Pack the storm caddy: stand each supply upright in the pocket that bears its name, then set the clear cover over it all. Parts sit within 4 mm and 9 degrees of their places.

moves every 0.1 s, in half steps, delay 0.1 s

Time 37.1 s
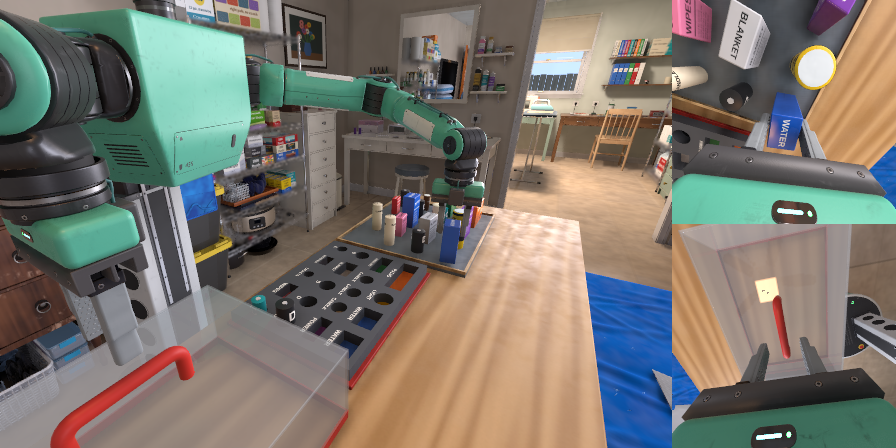C522 R451554306500600501415500553046e360496286 L571585433500600500593500463037e532508516

hold
hold
L499498503
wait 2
L498484501
L494468496
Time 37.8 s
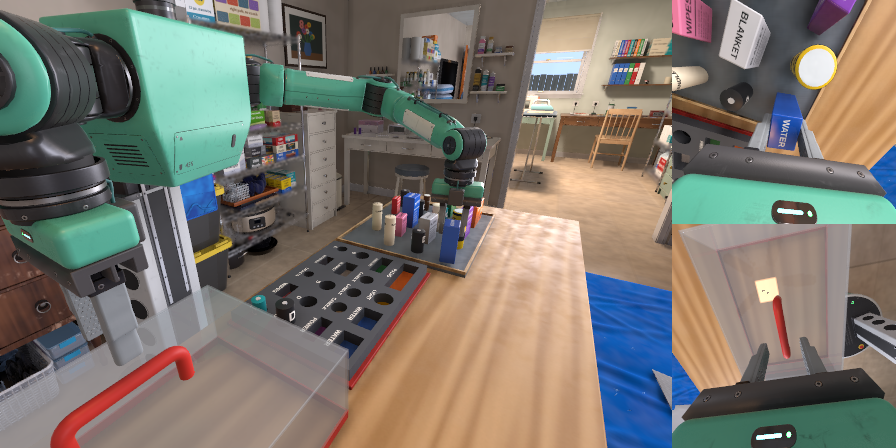C522 R451554305500600501415500553046e360496286 L571585433500600500593500463037e532508516

L478454475e503476488
L458448451499502498500e507474473
L442456432499504498500e508480459
L431472422500506500500e508492441
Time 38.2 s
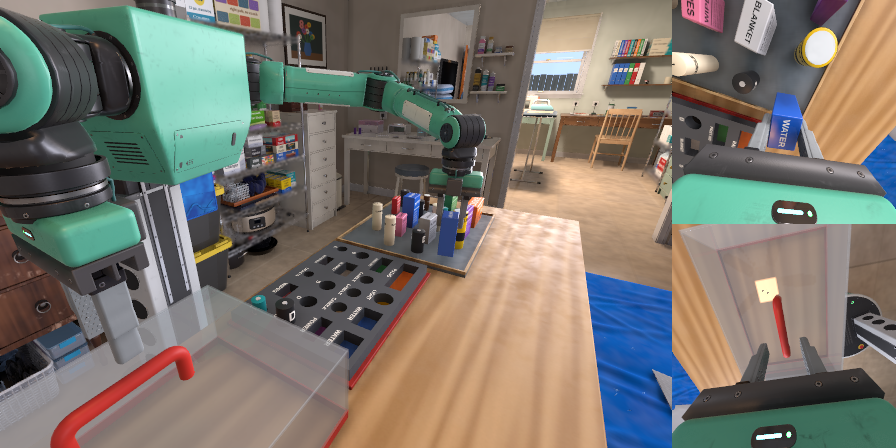C522 R451554306500600500415500553046e360496286 L564576425501600500593499462037e533503511

L431480417500506500500e506494436
L429490416500506500500e503502430
L430492418500506500500e501502429
L428494419498506501500e498506424
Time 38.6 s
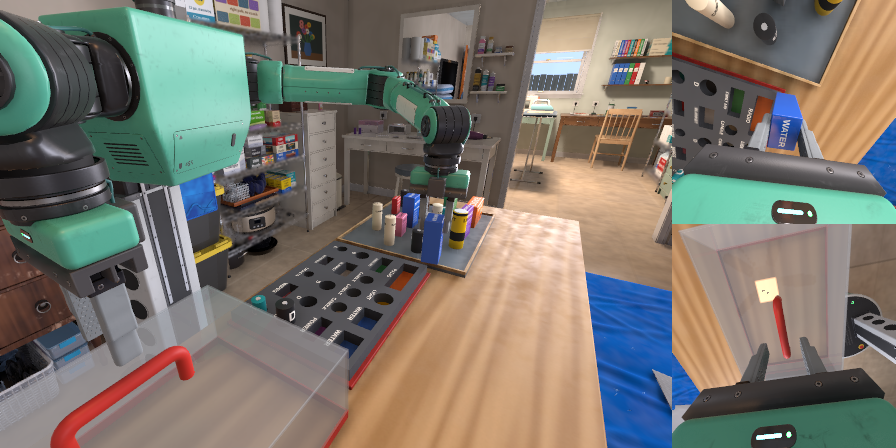C522 R451554305500600501415500553046e360495286 L549573407501600501591499458037e534502496

L427496417498506501500e495504421
L427498417e491504412
L430500418500504500500e486506412
L429500416500506500500e481508410
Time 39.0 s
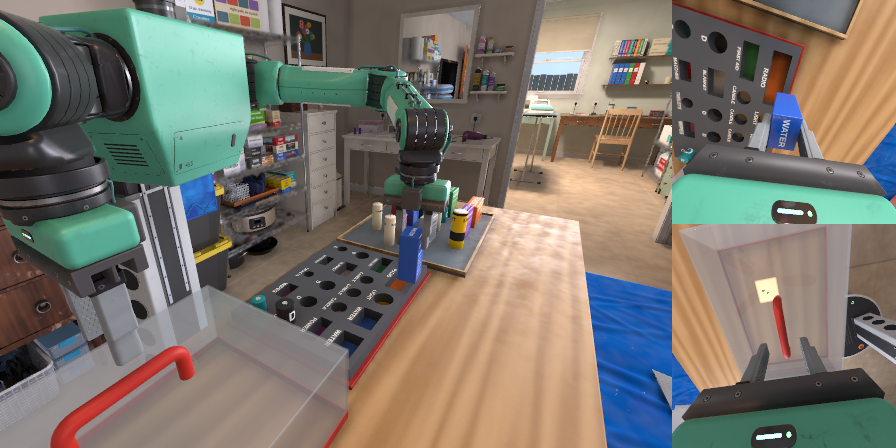C522 R451554305500600500415500553046e360496286 L535573390501600500589499455037e533503483

L427502417498506501500e476512410
L430500418498506501500e472510414
L430504420500506500500e466510410
L431506422499506498500e461512410
